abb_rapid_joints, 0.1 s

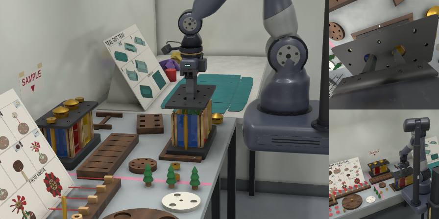R joints -7 16 121 0 43 7, 336 36 159, 0 0 -100, 0 -100 0, 47. Torso joints 536. Base. Camera 36 1616 620, 23 -93 -30, -97 -23 -3
MoveAbsJ [-7.4,15.9,121.2,0.0,42.9,7.4], vmax, fine, tool0;
g_MoveTo 47.4;
Set_torso [535.9];
Set_base [0.0,0.0,0.0];

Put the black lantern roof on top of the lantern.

MoveAbsJ [-7.5,16.4,121.2,0.1,42.7,7.4], vmax, fine, tool0;
g_MoveTo 37.6;
Set_base [0.0,0.2,0.0];
